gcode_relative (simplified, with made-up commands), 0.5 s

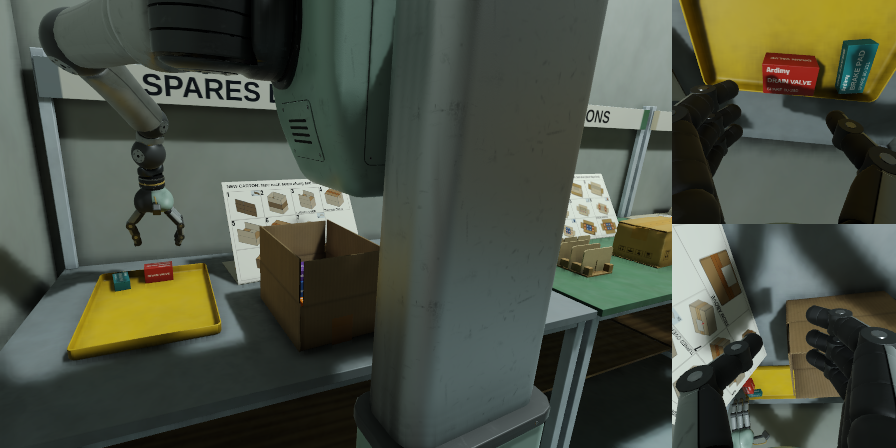R 472 -214 1094, 1 19 -98, -100 1 -1, 40, tips 0 -29 145, 23 28 147, 0 28 147, -23 28 147. L 683 298 943, 16 -1 -99, 3 100 -1, 79, tips 0 49 145, 23 -48 146, 0 -48 147, -23 -48 147. Base. Camera -376 304 1247, 86 -45 -25, -45 -89 3

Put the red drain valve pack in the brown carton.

T1 G91 G1 X-0.1 Y0.3 Z0.1 A0.0 B0.0 C0.0 S39.9
T2 G91 G1 X2.1 Y3.6 Z-2.5 A0.0 B0.0 C0.0 S79.6
